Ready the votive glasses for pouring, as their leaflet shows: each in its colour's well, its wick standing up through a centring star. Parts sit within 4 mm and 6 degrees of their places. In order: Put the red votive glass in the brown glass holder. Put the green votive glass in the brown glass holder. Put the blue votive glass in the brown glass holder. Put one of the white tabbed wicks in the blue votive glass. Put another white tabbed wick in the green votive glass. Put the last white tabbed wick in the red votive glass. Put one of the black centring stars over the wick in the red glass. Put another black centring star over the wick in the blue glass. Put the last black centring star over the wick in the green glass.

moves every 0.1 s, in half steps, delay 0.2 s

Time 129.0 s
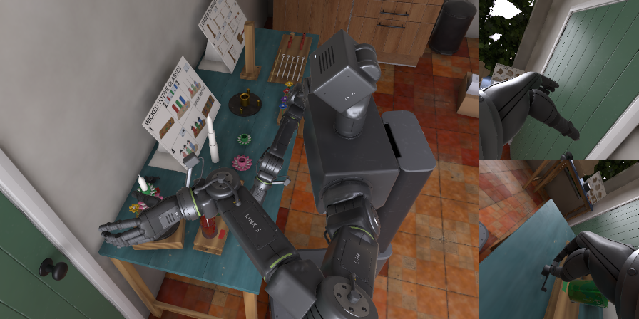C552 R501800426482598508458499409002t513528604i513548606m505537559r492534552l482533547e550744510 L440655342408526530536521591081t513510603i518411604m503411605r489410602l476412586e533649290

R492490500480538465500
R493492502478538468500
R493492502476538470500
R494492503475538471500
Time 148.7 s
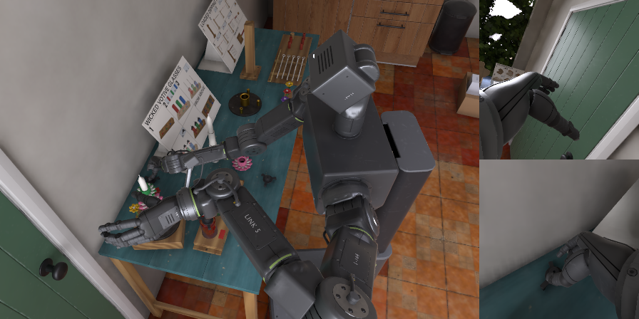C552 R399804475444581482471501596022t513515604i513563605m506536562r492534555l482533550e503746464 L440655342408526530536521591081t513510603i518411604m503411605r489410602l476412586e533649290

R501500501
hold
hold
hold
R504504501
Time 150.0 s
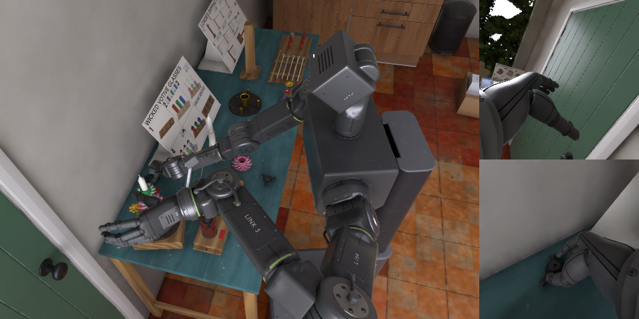C552 R399812475443581483471500596022t513515604i513563605m506536562r492534555l482533550e496739460 L440655342408526530536521591081t513510603i518411604m503411605r489410602l476412586e533649290

Rt500503500i500497500
Rt500505500i500495500
Rt500505500
Rt500504500i500495500
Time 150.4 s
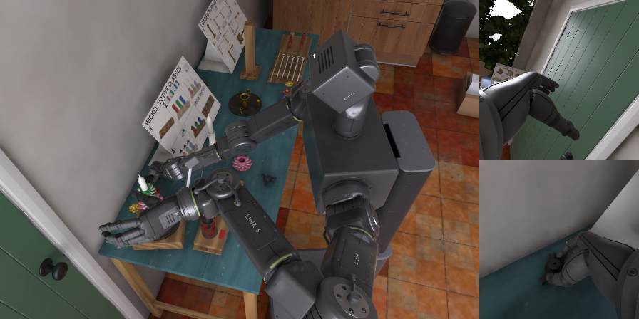C552 R399812475443581483471500596019t513517604i513561605m506536562r492534555l482533550e495738460 L440655342408526530536521591081t513510603i518411604m503411605r489410602l476412586e533649290

Rt500504500i500495500
Rt500504500i500495500
Rt500501500i500498500
Rt500505499i500494498m500500499r500500499l500500499
Rt501509498i502490497m500500497r500500497l500500498
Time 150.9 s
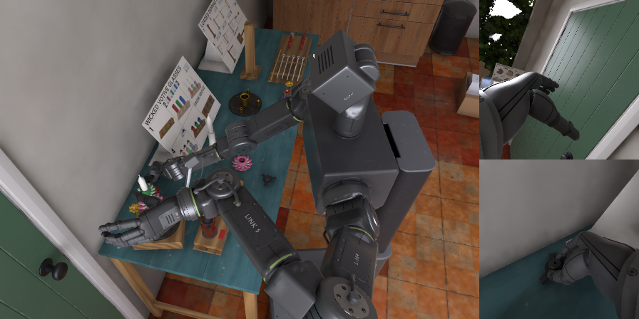C552 R399812475443581483471500596013t513520605i513557606m506536562r492534555l482533550e495738460 L440655342408526530536521591081t513510603i518411604m503411605r489410602l476412586e533649290

Rt501512497i502488496l501500498
Rm500500497l501500498
Rm500500497r500500498l501500498
Rr500500498
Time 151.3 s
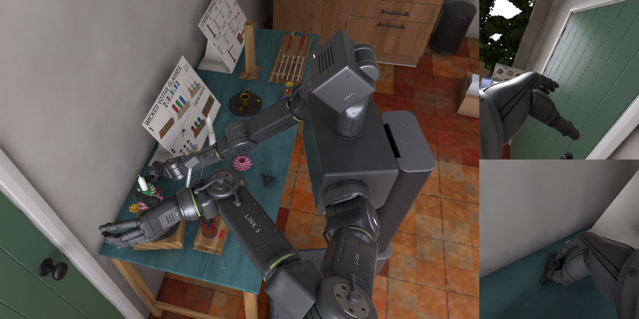C552 R399812475443581483471500596014t513520605i513557605m506536558r492534552l483533547e495738460 L440655342408526530536521591081t513510603i518411604m503411605r489410602l476412586e533649290

Rm500500497r500500498l500500498
hold
Rm500500497r500500498l500500498
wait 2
Rm500501499r499501498l500501499
R504496501
R504494501
hold
R504494501
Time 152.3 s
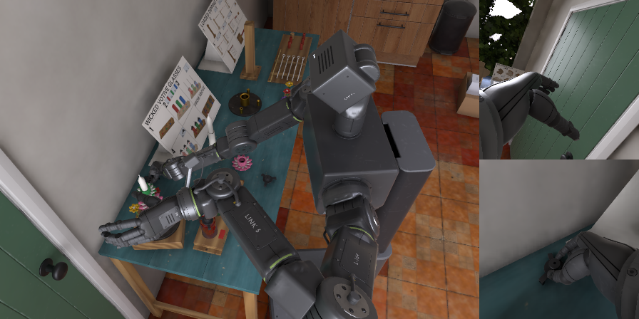C552 R399812474443581483471500596014t513520605i513557605m506537553r491534548l482534544e495738460 L440655342408526530536521591081t513510603i518411604m503411605r489410602l476412586e533649290

R504494501500500500500m500501499r500501499l500501499
hold
hold
hold
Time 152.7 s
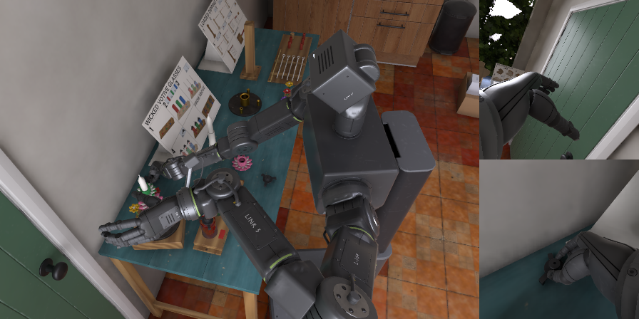C552 R399812475444581483471500596014t513520605i513557605m506538553r491535547l482534543e496739460 L440655342408526530536521591081t513510603i518411604m503411605r489410602l476412586e533649290

hold
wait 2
R506494500
hold
hold
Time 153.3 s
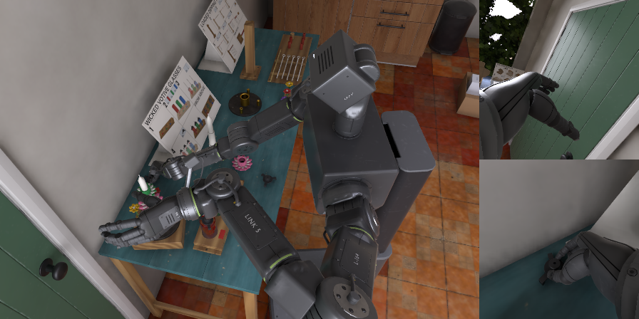C552 R399812475444581483471500596015t513520605i513557605m506538552r492535547l482535543e496739460 L440655342408526530536521591081t513510603i518411604m503411605r489410602l476412586e533649290

hold
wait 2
R504500501
R504502501r500501500
Rt501509498i501492498m500499502r500500501l500500501
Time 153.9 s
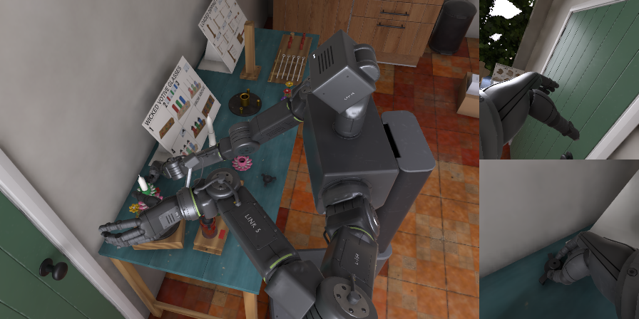C552 R399811474444581483471500596015t513520605i513557605m506538552r492535547l482535543e497740461 L440655342408526530536521591081t513510603i518411604m503411605r489410602l476412586e533649290

Rt500502499i500499499m500499505r500499505l501499505
Rt500498500i500504500m500498507l500499504
Rt500497500i499505500m500500505r500499507l501499506
Rm499500505r500499504
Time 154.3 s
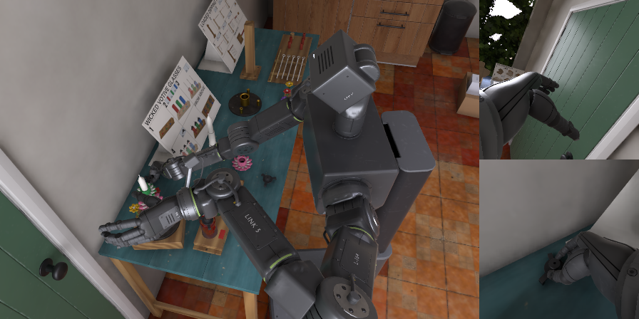C552 R399812474443581483471500596014t513520604i513557605m506537556r492535550l482534545e496739460 L440655342408526530536521591081t513510603i518411604m503411605r489410602l476412586e533649290

Rm499500504l500499502
R504494501r500500501l500500501
R504490501m500500501
Ri500499500
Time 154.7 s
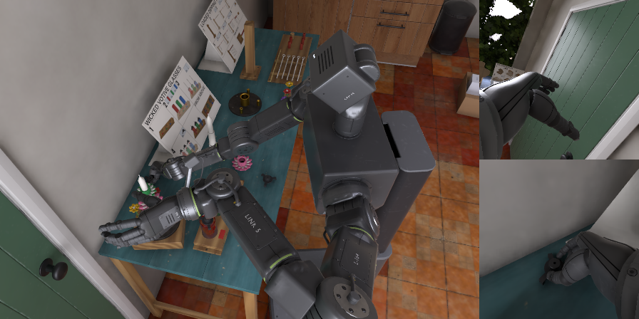C552 R399812474444581483471500596019t513517605i513562605m505536562r492534555l482533550e496739460 L440655342408526530536521591081t513510603i518411604m503411605r489410602l476412586e533649290

hold
hold
hold
hold
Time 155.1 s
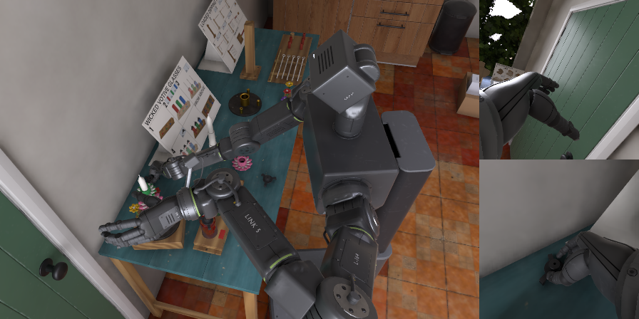C552 R399811474444581483471500596019t513517605i513561605m505536562r492534555l482533550e498741461 L440655342408526530536521591081t513510603i518411604m503411605r489410602l476412586e533649290

Rt500503500i500498500
Rt500505500i500495500
Rt500505500
Rt500505500i500495500
Rt500505500i500495500
Ri500495500
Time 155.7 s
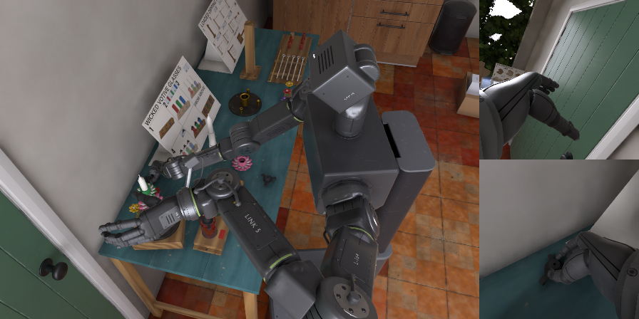C552 R399811475444581483471500596011t513523605i513556605m505536562r492534555l482533550e498741461 L440655342408526530536521591081t513510603i518411604m503411605r489410602l476412586e533649290

Rt500500499i500498500
Rt500504499i501495499
Rt500509497i501491497m500500498r500500498l500500498
Rt501513496i502489496m500500497
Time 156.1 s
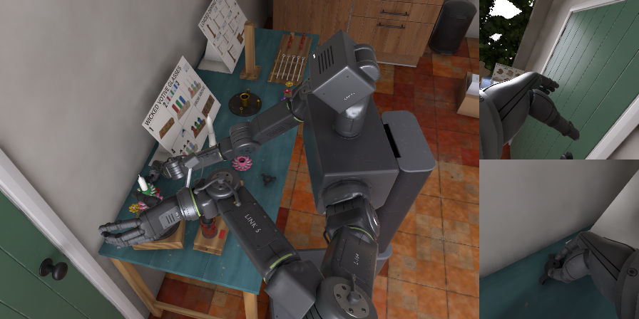C552 R399811475444581483471500596009t513523604i513554606m505537562r492534555l482533550e498741461 L440655342408526530536521591081t513510603i518411604m503411605r489410602l476412586e533649290

Rr500500497l501500498
Rt501512497i502489497m500500497l501500498
Rr500500498
Rm500500497r500500498l500500498
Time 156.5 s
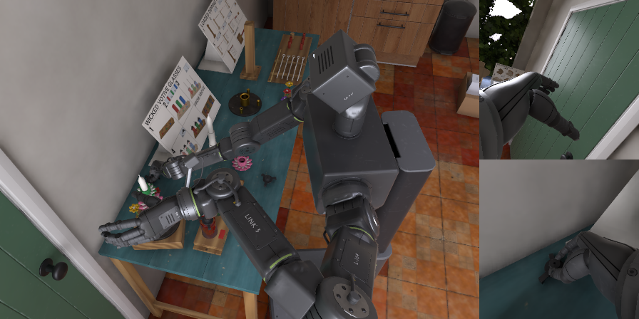C552 R399811475444581483471500596007t513525604i513554605m505537558r492534552l483533547e498741461 L440655342408526530536521591081t513510603i518411604m503411605r489410602l476412586e533649290

Rr500500498l500500498
hold
Rm500500498r500500498l500500498
R504496501
R503488500
R503474500m500501498r500501498l500501499
R505450494
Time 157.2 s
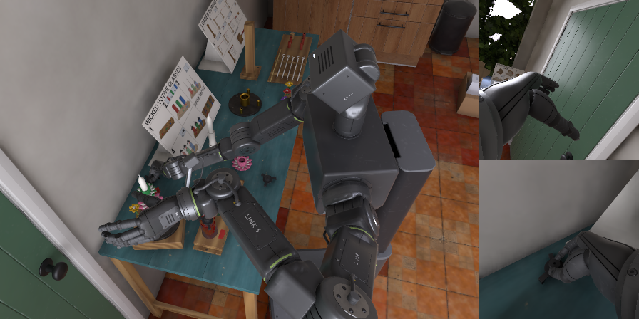C552 R399811474444581483471500596007t513525604i513554605m505537555r492534549l482533544e498741461 L440655342408526530536521591081t513510603i518411604m503411605r489410602l476412586e533649290

R508426486500498500500
R513404468500496500500
R518390454500494500500e544534514
R535388445500492500500e547536517
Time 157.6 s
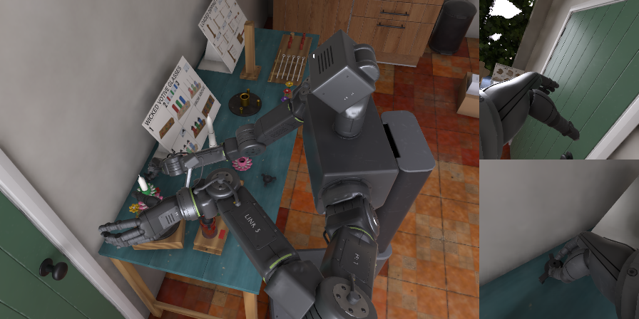C552 R400802473444581483471500596008t513525604i513554605m505538553r492535548l482534544e505747463 L440655342408526530536521591081t513510603i518411604m503411605r489410602l476412586e533649290

R556394443500490500500t502511497r499501499l500501499e557538520
R587408450500488500500
R613422460500486500500
R632434469500484500500
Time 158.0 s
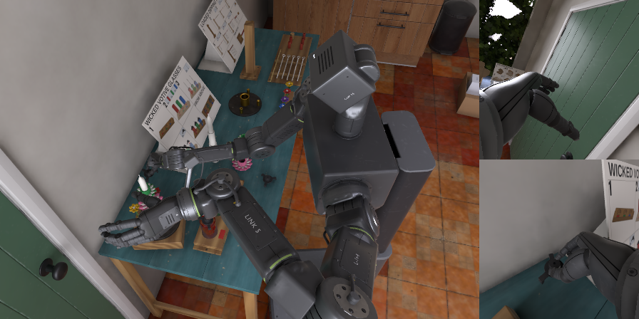C552 R407786465445581481467500594008t514525604i513554605m505538553r491535547l482535543e514754466 L440655342408526530536521591081t513510603i518411604m503411605r489410602l476412586e533649290

R642440473500482500500
R645444476499482499500
R645444476499482499500e615530514
R645446476499484499500e616524501
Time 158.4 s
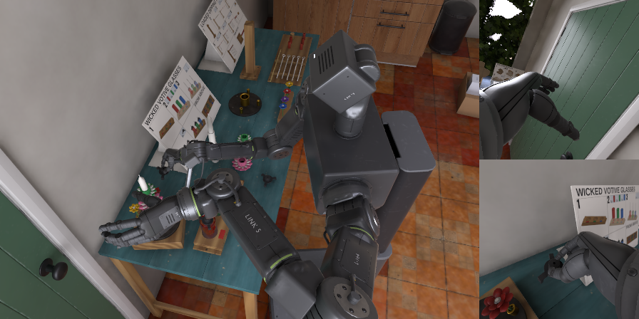C552 R430775459447581476458500591008t514525604i513554605m505538553r491535547l482535543e531761471 L440655342408526530536521591081t513510603i518411604m503411605r489410602l476412586e533649290

R645448479500484500500e623524473
R647460486500484500500e631516479
R644476494500482500500
R640500507500482500500
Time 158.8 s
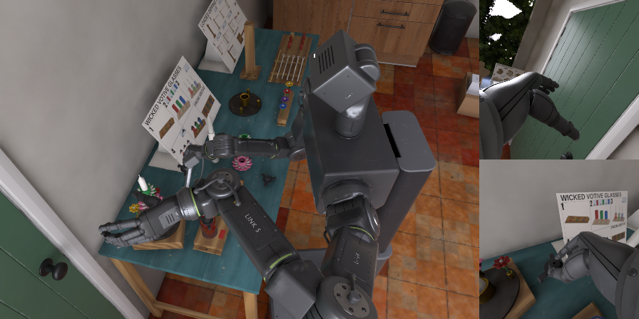C552 R449768456449581471451500587008t514525604i513554605m505538553r491535547l482535543e549764470 L440655342408526530536521591081t513510603i518411604m503411605r489410602l476412586e533649290

R631520518500482500500e653472535
R607530520500484500500e634466532
R580528517500486500500
R548518509
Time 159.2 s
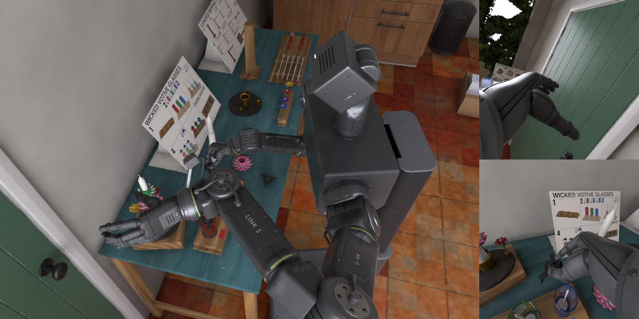C552 R469769457452581467443500582008t514525604i513554605m505538553r491535547l482535543e572762474 L440655342408526530536521591081t513510603i518411604m503411605r489410602l476412586e533649290

R526510505
R511504502t499511497r500501500
hold
hold
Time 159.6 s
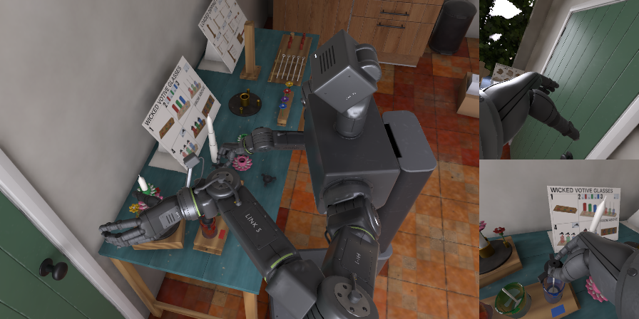C552 R475772458453581465440500580008t514525604i513554605m505538553r491536547l482535543e580759476 L440655342408526530536521591081t513510603i518411604m503411605r489410602l476412586e533649290

hold
hold
hold
R499502501
hold
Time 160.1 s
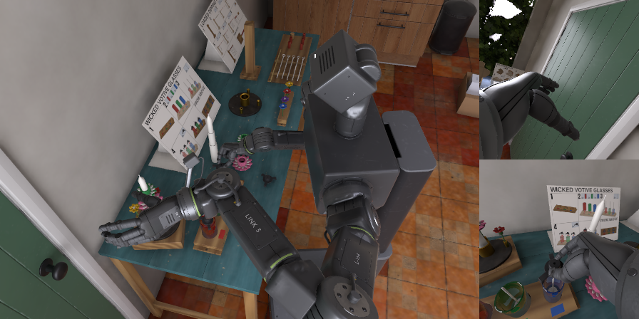C552 R475772459453581465440500580008t513525604i513554605m505538553r491536547l482535543e580759476 L440655342408526530536521591081t513510603i518411604m503411605r489410602l476412586e533649290

hold
hold
Rt502511497
hold
hold
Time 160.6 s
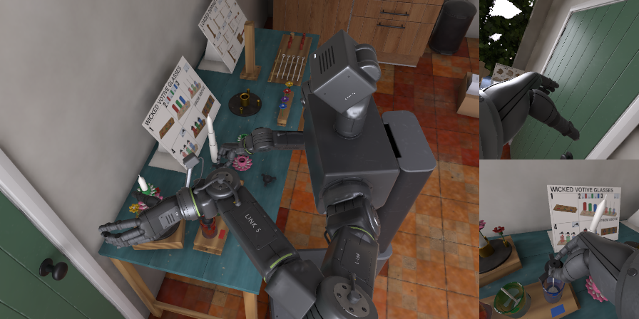C552 R475772459453581465440500580008t513525604i513554605m505538553r491536547l482535543e580759476 L440655342408526530536521591081t513510603i518411604m503411605r489410602l476412586e533649290

R503506500500498500500
R503512500500494500500
R506520500500492500500
R506526500500492500500
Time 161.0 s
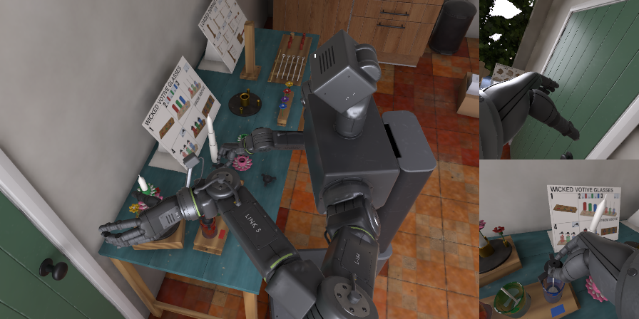C552 R475772459453581465439500580008t514525604i513553605m505538553r491536547l482535543e580759476 L440655342408526530536521591081t513510603i518411604m503411605r489410602l476412586e533649290

R504530501
R503530500
R501530501
R503530500
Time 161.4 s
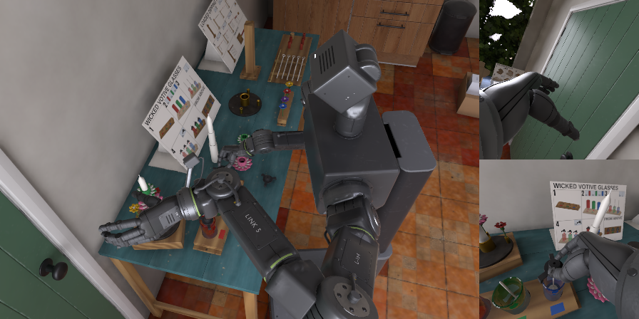C552 R475776458455581463437500577008t514525604i513553605m505538553r491536547l482535543e582758477 L440655342408526530536521591081t513510603i518411604m503411605r489410602l476412586e533649290

R504532501
R504532501
R504530501
R501526501
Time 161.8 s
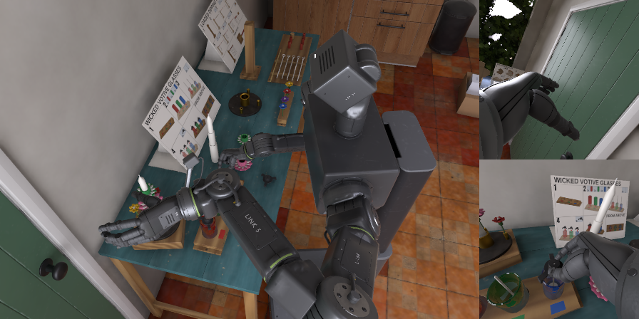C552 R476782458455581463436500577008t514525604i513553605m505538553r491536547l482535543e583757477 L440655342408526530536521591081t513510603i518411604m503411605r489410602l476412586e533649290

R501520501
R501516501t499511497
hold
hold
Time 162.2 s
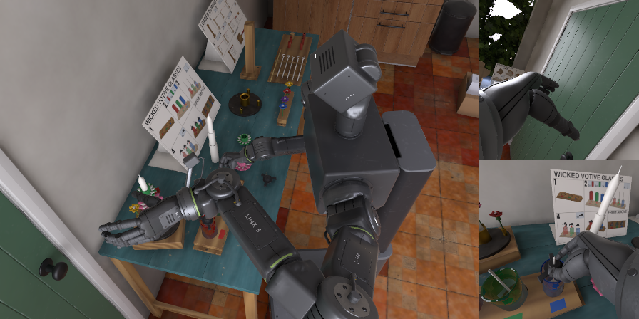C552 R475785458455581463436500577008t514525604i513553605m505538553r491536547l482535543e584757476 L440655342408526530536521591081t513510603i518411604m503411605r489410602l476412586e533649290

hold
hold
Rt501509498i501491498
R501498501t500503499i500497499
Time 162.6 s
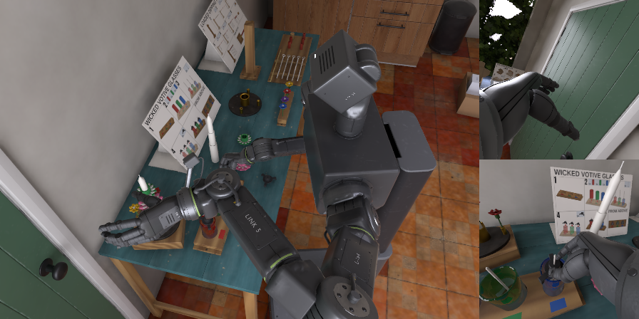C552 R476786458455581463436500577008t513525604i513554605m505538553r491536547l482535543e584757476 L440655342408526530536521591081t513510603i518411604m503411605r489410602l476412586e533649290

R501496501t500499500i500501500
R503494500t500499500i500501500
R503492500t500498500i500502500
Rt500498500i500502500
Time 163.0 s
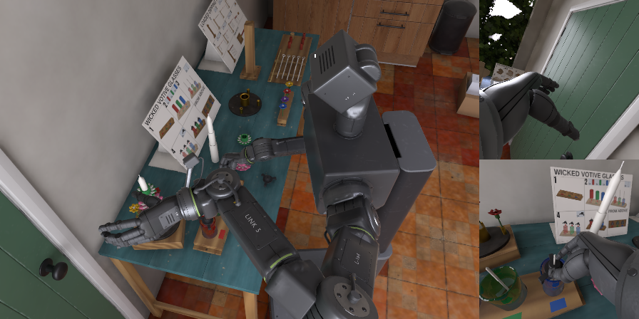C552 R476786458455581463436500577010t513523604i513555606m505538553r491536547l482535543e584757476 L440655342408526530536521591081t513510603i518411604m503411605r489410602l476412586e533649290

R501494501t500494500i500506500m500500501r500499501l500499501
Rm500499505
Rm500500505r500498505l501498504
Rm500500505r500499503l500499503
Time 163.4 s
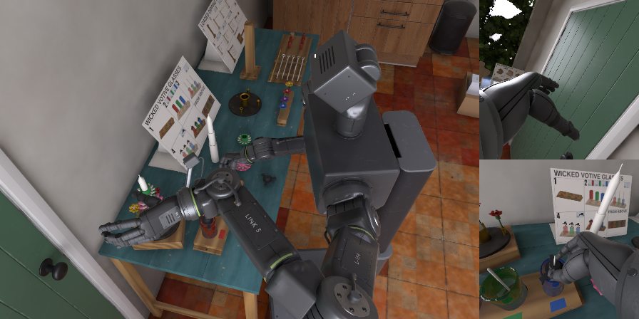C552 R476785458455581463436500577017t513519605i513560606m505537554r491535548l481535543e584757476 L440655342408526530536521591081t513510603i518411604m503411605r489410602l476412586e533649290

Rm500500505r500501504l501499505
Rr500500504
Ri499500500l501499503
R506492503m500500501r500499503
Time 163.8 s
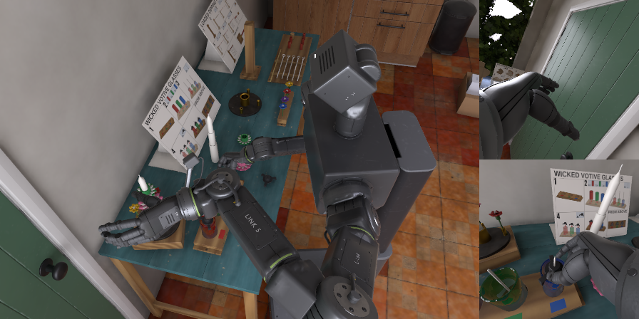C552 R476785458455581463436500577019t513517604i513562606m505537560r491535552l482533547e584757476 L440655342408526530536521591081t513510603i518411604m503411605r489410602l476412586e533649290

R510484507l500500501
R520470513e514486524
R532464521t500498500i500502500e525478532
R548474525
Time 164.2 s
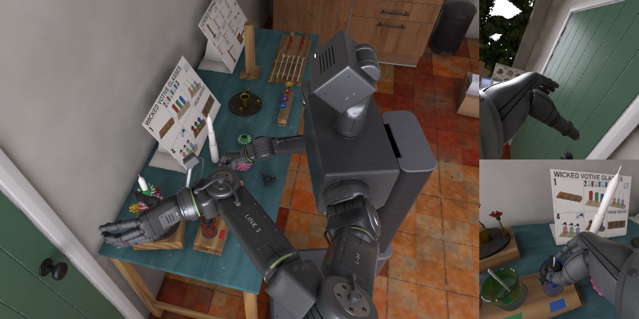C552 R476784459455581463436500577019t513517604i512562606m505537562r491534555l482533550e585757477 L440655342408526530536521591081t513510603i518411604m503411605r489410602l476412586e533649290

R562494527499498499500
R576526530
R587552529500496500500
R599566531500496500500
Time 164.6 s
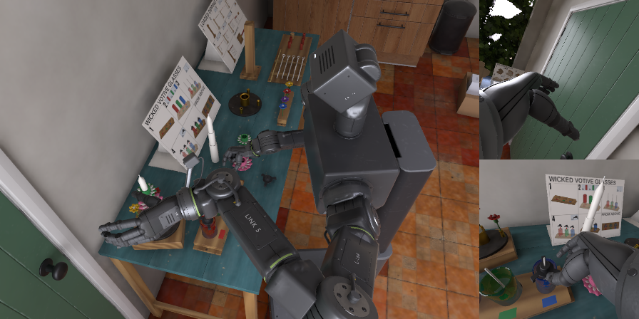C552 R483780463455581463436500577022t513515604i512564606m505537562r491534555l482533550e593751481 L440655342408526530536521591081t513510603i518411604m503411605r489410602l476412586e533649290

R607570534500496500500
R613568537500496500500
R615568538500494500500
R612568535
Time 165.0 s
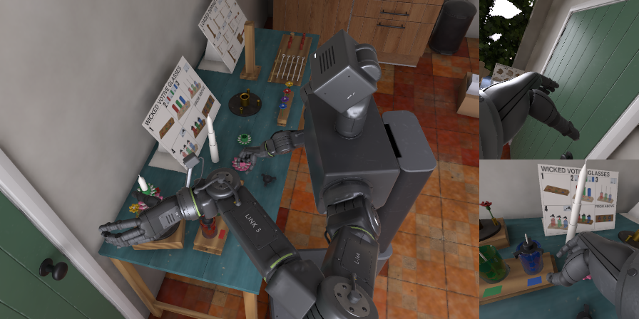C552 R498790467456581462434500576022t513515604i512564606m505537562r491534555l482533550e607739480 L440655342408526530536521591081t513510603i518411604m503411605r489410602l476412586e533649290

R603566533
R585556526500498500500
R563544520
R539526511
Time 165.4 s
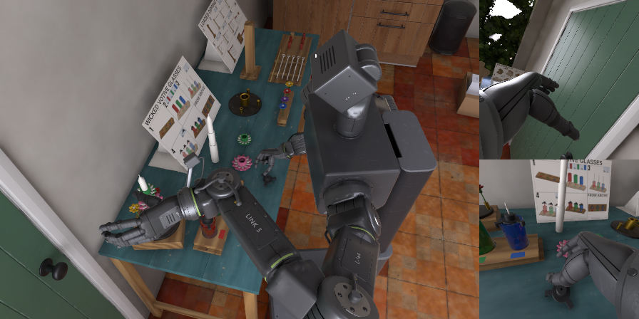C552 R514800473457581460433500574022t513515604i512564606m505537562r491534555l482533550e616730476 L440655342408526530536521591081t513510603i518411604m503411605r489410602l476412586e533649290

R521514506
hold
hold
hold
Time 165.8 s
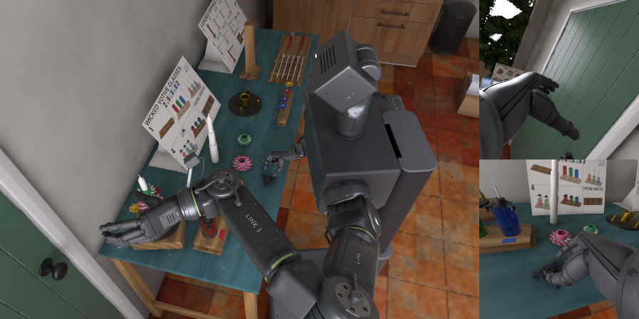C552 R521805474457581460432500574022t513515604i512564606m505537562r491534555l482533550e618729474 L440655342408526530536521591081t513510603i518411604m503411605r489410602l476412586e533649290

hold
hold
hold
R497500500
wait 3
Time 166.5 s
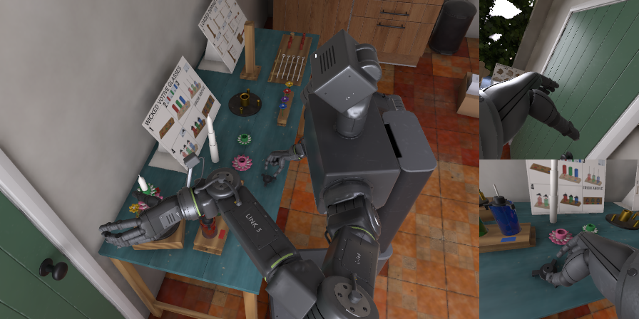C552 R521805474457581460432500574022t513515604i512564606m505537562r491534555l482533550e618729474 L440655342408526530536521591081t513510603i518411604m503411605r489410602l476412586e533649290

hold
R499506499
R496512496
R491524492
R490530490
R490532490
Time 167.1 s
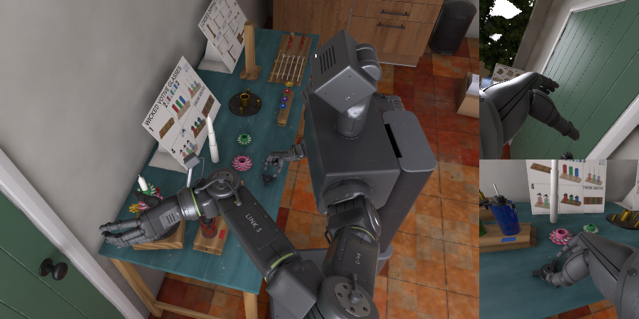C552 R520806474457581460432500574022t513515604i512564606m505537562r491534555l482533550e617730473 L440655342408526530536521591081t513510603i518411604m503411605r489410602l476412586e533649290

R491526492
R494518495
hold
hold
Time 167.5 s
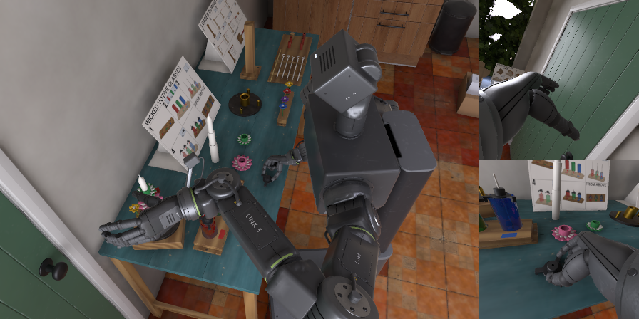C552 R518811472457581460432500574022t513515604i512564606m505537562r491534555l482533550e615734471 L440655342408526530536521591081t513510603i518411604m503411605r489410602l476412586e533649290

Rt500503500i500496500
Rt500506500i500494500
Ri500494500
Rt500505500i500493500
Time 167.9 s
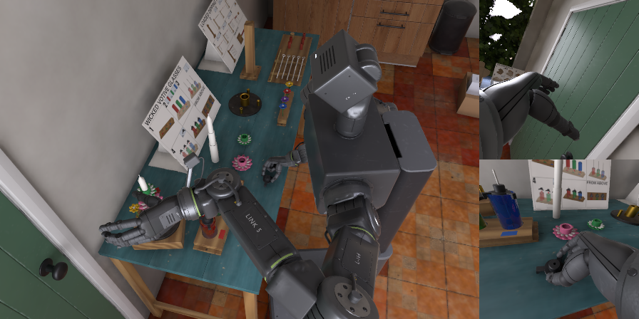C552 R518811472457581460432500574020t513516604i513562606m505537562r491534555l482533550e615735471 L440655342408526530536521591081t513510603i518411604m503411605r489410602l476412586e533649290

Rt500504500i500493500
Rt500504500i501493500
Rt500504500i501493500
Rt500502500i501496499
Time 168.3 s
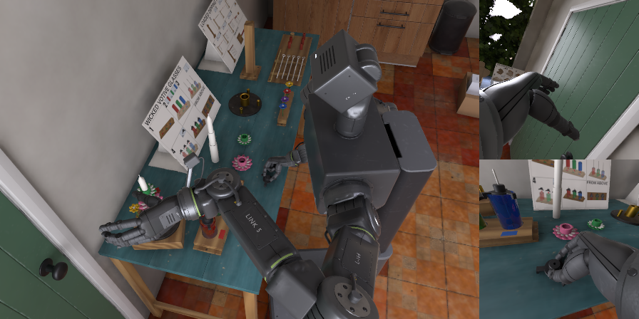C552 R518811472457581460432500574011t513522605i513554606m505537562r491534555l482533550e615735471 L440655342408526530536521591081t513510603i518411604m503411605r489410602l476412586e533649290

Rt501507498i501492497m500500499r500500499l500500499
Rt501512496i502488495m500500497r500500497l501500498
Rt501513496
Rt501513496i501488496m500500497l501500498
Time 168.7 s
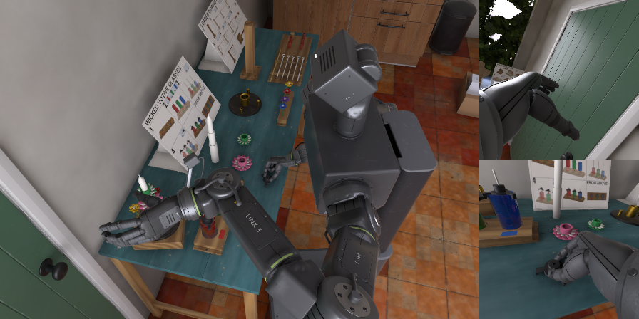C552 R518811472457581460432500574009t513523605i513552606m505537562r491534555l482533550e615735471 L440655342408526530536521591081t513510603i518411604m503411605r489410602l476412586e533649290

Ri501488496m500500497r500500498l501500498
Rr500500498
Rm500500497r500500498l500500498
hold
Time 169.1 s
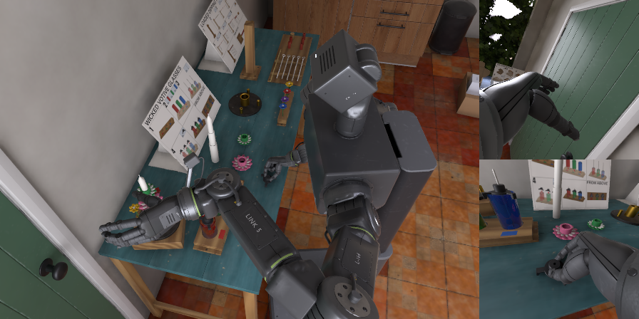C552 R518811472457581460432500574008t513524604i513552605m505537557r492534552l483533547e615735471 L440655342408526530536521591081t513510603i518411604m503411605r489410602l476412586e533649290

Rm500500498r500500498l500500498
R500498500m500500498r500500498
R501490501
R500478500
R494456500m500501498r500501499l500501499e508478529
R485436502500498500500e506472544
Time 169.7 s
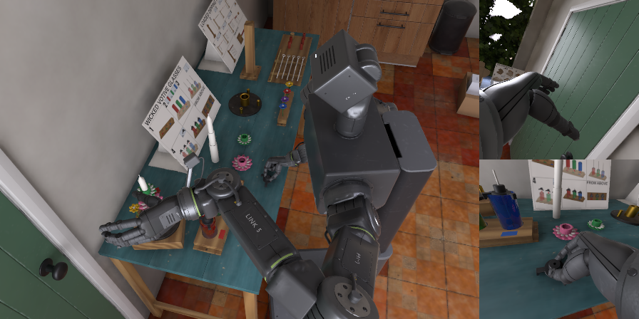C552 R518811472457581460432500574008t513524604i513552605m506537554r492534549l482533544e615734471 L440655342408526530536521591081t513510603i518411604m503411605r489410602l476412586e533649290

R462418503499496501500e494478565
R438408502499494501500e478488583
R417400502499492501500t502512497r500501499l500501499
R402396502500490500500
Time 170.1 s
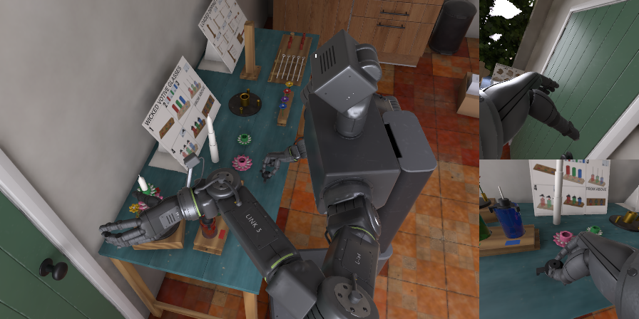C552 R513799472457581460431500573008t513524604i513552605m506538552r492534548l482534544e615731480 L441655342408526530536521591081t513510603i518411604m503411605r489410602l476412586e533649290

R397394503500490500500
R394394503500490500500
R392394501500490500500
R394396497500488500500e376514598
